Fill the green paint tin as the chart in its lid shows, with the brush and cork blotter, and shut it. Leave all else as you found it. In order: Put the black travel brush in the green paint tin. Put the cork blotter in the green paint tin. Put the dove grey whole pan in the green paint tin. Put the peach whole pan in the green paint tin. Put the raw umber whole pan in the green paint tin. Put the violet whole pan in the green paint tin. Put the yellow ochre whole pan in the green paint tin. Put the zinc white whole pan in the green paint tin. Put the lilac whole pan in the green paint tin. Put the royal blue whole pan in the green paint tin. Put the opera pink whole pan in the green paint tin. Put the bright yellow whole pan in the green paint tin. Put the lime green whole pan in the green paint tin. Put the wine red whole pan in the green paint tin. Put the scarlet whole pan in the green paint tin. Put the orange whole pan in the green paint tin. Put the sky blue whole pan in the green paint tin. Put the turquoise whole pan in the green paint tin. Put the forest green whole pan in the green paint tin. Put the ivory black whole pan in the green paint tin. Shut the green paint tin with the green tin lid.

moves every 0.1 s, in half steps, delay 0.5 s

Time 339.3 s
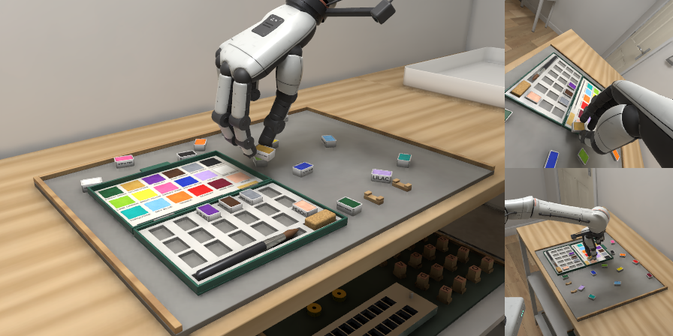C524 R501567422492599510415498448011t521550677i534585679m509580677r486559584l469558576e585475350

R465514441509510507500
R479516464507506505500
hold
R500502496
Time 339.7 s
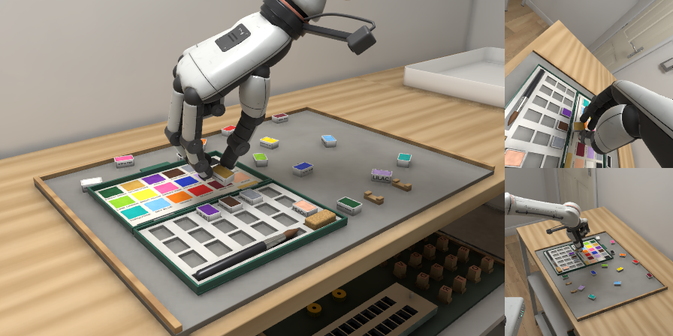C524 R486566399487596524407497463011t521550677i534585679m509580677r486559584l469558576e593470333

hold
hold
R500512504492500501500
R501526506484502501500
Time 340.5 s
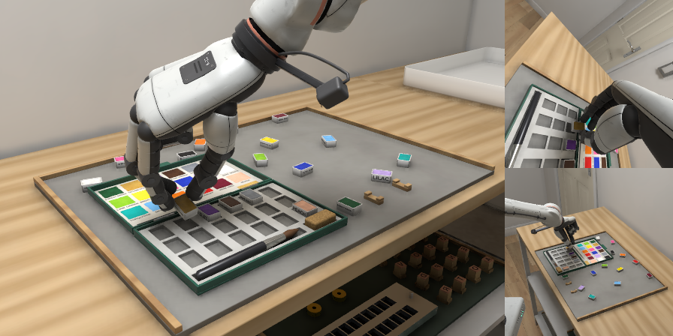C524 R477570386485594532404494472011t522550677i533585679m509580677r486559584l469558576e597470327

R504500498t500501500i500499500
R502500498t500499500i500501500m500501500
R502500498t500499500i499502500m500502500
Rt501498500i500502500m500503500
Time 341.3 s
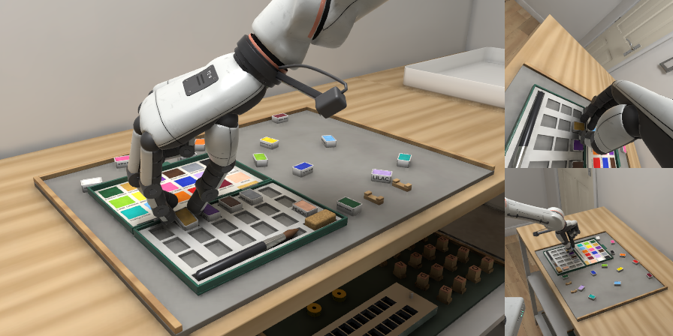C524 R477574385485596525404492473012t521549677i534586679m509580677r486559584l469558576e594470330

hold
R502498500
R502494500t500496501
R502488500t500496501
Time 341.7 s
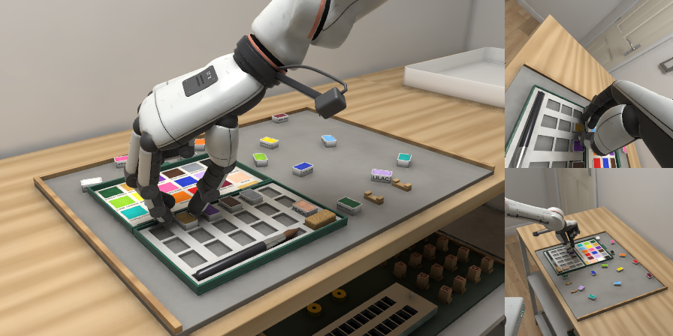C524 R477574385485596525404492473017t522547677i533589679m509583677r486559584l469558576e594470330

R502478500t500496501
R502474500t500499501
R500482500t500502500i500499499m500502500r500500503l500498503
R500492500t500504499i500498499l501497504
Rt499503499l501497504
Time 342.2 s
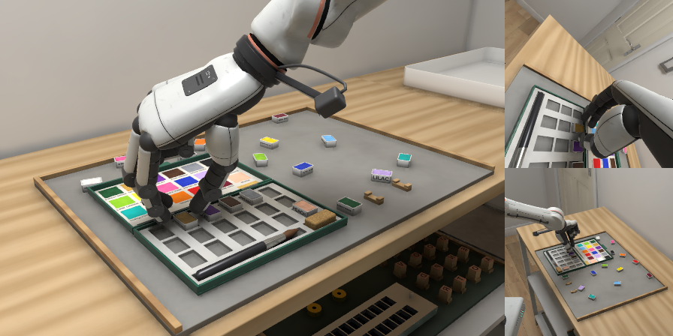C524 R477574385485596525404492473022t522545676i533590679m509585677r486559584l469558576e594470329

Rm500501501r500500503l501499504
R502496500500502500500t499497501i501503500m500504501r500500503
R500492502500506500500t500496500m500505500r500500503
R495486507498510500500t500496500m500504500r500500503l500500502
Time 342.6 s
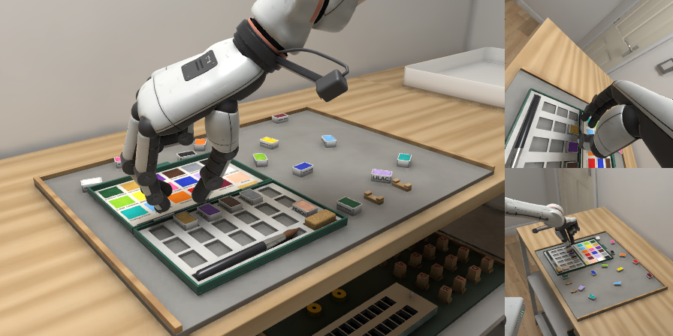C524 R477570385485596525404492473024t522542677i533590679m509586677r486559585l469557576e595470329

R489484513498516500500
R485486517498524498500r500499502l500501502
R484488520496530498500r500499502
R482490520496530500500
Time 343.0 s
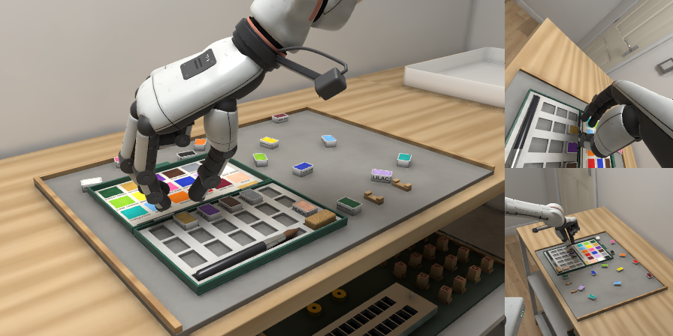C524 R477569385485596525404492473022t521545676i533589678m509588678r486559589l470555581e596470328

R482494520498530500500r500499501
R482494520498528500500
R482494520498528500500
R484494520498528500500
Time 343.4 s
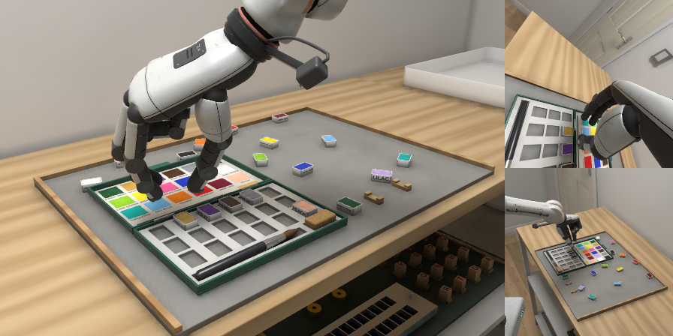C524 R475567388489596525401492486030t521541676i534592678m509592678r486558592l469555584e595470329

R484496520498528502500
R484496520498528502500
R480498522498532500500
R478498524498536500500
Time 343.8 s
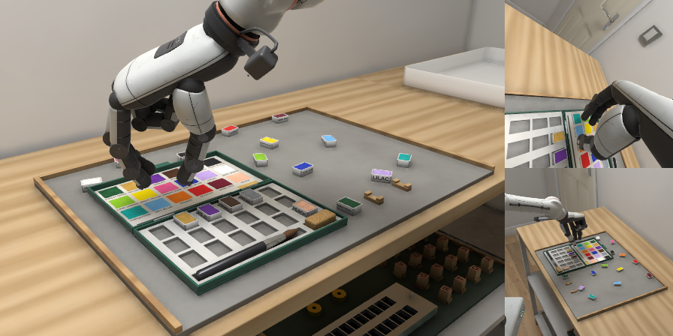C524 R471566392495597523401493508030t521541676i534592678m509592678r486557594l469556585e592470330

R476498528496540502500
R473498534496546502500
R467500539496554502500
R464500543496560504500
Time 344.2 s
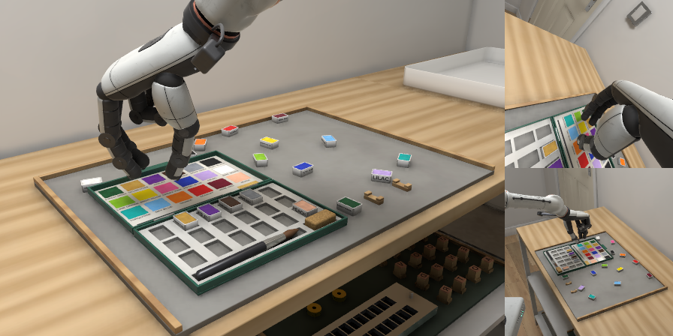C524 R467565396499598521405493529030t521541676i534592678m509592678r486557594l469556585e587471332

R466502545496560504500
R466504543498560504500
R466508543498560504500
R466508543499560506500
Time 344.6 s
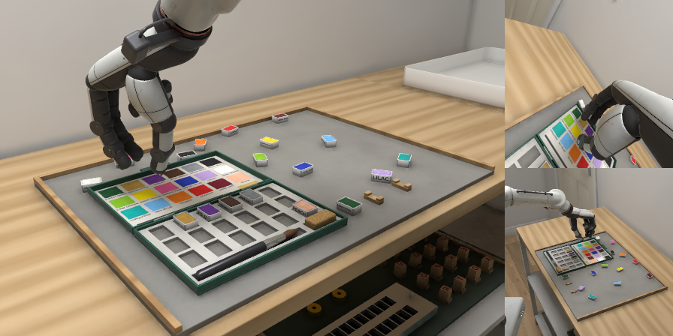C524 R462565403504598517418494556030t521541676i534592678m509592678r486557594l469556585e579473335

R467512541499556506500
R471514535500550504500
R480518526500538504500
R489518515500524502500
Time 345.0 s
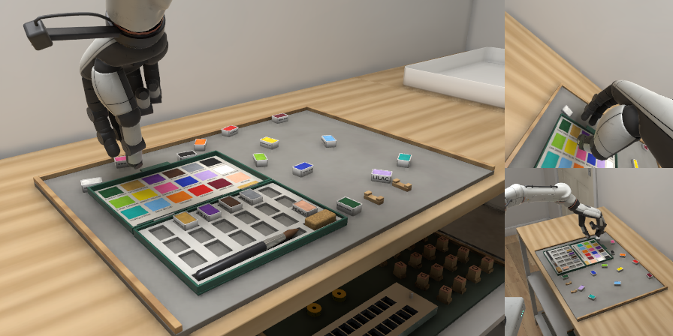C524 R454566412507599510451495587030t521541676i534592678m509592678r486557594l469556585e563480340

R497510506500512500500
R500502500
hold
hold
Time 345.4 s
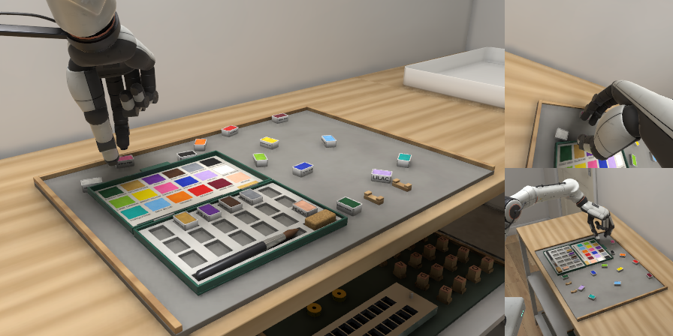C524 R446568421506600505491495599030t521541676i534592678m509592678r486557594l469556585e546492346

R502508498500498500500
R500518496500496500500
R500522498
R502516498
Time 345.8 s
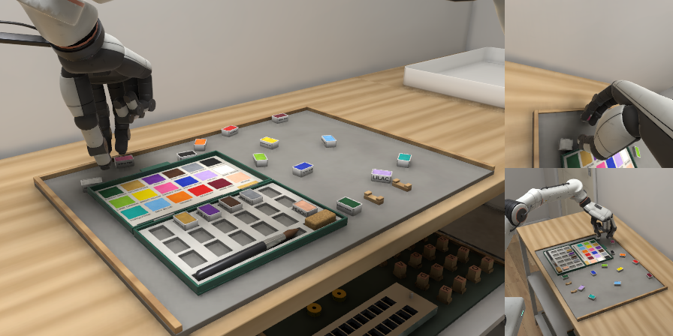C524 R445571423505600505503495600030t521541676i534592678m509592678r486557594l469556585e541497348

R502506498
R500500498
R492498495
R483498491
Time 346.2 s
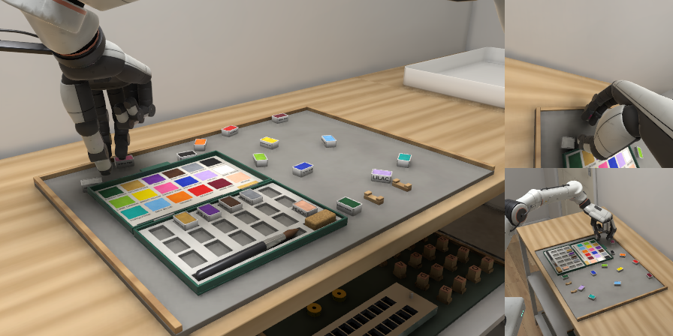C524 R444574422506600505501495600030t521541676i534592678m509592678r486557594l469556585e541497348

R479496490
R479498490
R479498490
R479496490
